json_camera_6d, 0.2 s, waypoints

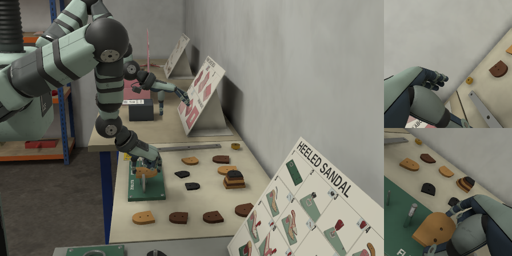R -130 123 1228, -4 81 59, 99 -5 12, 40, tips 13 2 105, 13 72 106, 5 38 53, -8 36 47. L -62 -70 1478, 32 89 34, -94 34 -1, 81, tips 13 10 103, 18 -89 104, 3 -89 105, -11 -90 102. Base. Camera 553, 1 -95 -31
{"right": {"position": [-0.130, 0.123, 1.228], "rotation": [-0.125, -0.585, 0.801, 0.992, -0.045, 0.122], "gripper": 0.040, "thumb": [0.013, 0.002, 0.105], "index": [0.013, 0.072, 0.106], "middle": [0.005, 0.038, 0.053], "ring": [-0.008, 0.036, 0.047]}, "left": {"position": [-0.062, -0.070, 1.478], "rotation": [0.126, 0.311, -0.942, -0.940, 0.342, -0.013], "gripper": 0.081, "thumb": [0.013, 0.010, 0.103], "index": [0.018, -0.089, 0.104], "middle": [0.003, -0.089, 0.105], "ring": [-0.011, -0.090, 0.102]}, "base": [0.000, 0.000, 0.000]}

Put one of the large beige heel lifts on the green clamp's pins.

{"right": {"position": [-0.130, 0.138, 1.233], "rotation": [-0.125, -0.585, 0.801, 0.992, -0.045, 0.122], "gripper": 0.025, "thumb": [0.014, 0.019, 0.104], "index": [0.014, 0.057, 0.105], "middle": [0.005, 0.038, 0.053], "ring": [-0.008, 0.036, 0.047]}, "left": {"position": [-0.062, -0.070, 1.478], "rotation": [0.126, 0.312, -0.942, -0.940, 0.341, -0.013], "gripper": 0.081, "thumb": [0.013, 0.010, 0.103], "index": [0.018, -0.089, 0.104], "middle": [0.003, -0.089, 0.105], "ring": [-0.011, -0.090, 0.102]}, "base": [0.000, 0.000, 0.000]}
